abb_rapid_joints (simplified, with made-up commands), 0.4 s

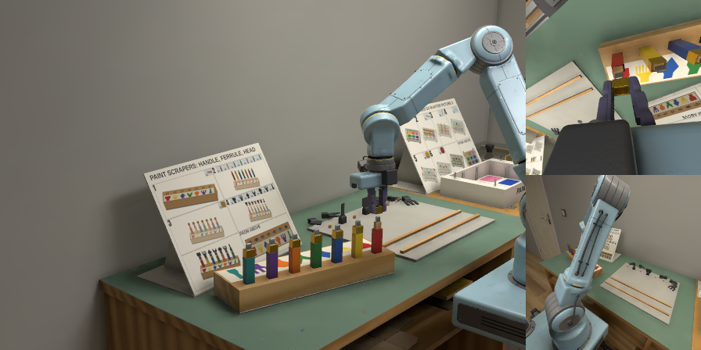R joints 20 29 68 120 -45 63 -118, 383 215 1020, -8 3 -100, 27 96 1, 20. Torso joints 519. Base. Camera -519 1579 1526, 66 -70 -26, -73 -69 0
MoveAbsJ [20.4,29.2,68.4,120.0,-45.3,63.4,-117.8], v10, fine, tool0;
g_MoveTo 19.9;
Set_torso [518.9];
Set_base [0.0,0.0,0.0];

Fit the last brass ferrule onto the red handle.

MoveAbsJ [18.9,30.2,66.5,122.1,-46.8,59.8,-114.9], v50, fine, tool0;
g_MoveTo 0.0;
Set_base [0.1,0.2,0.0];
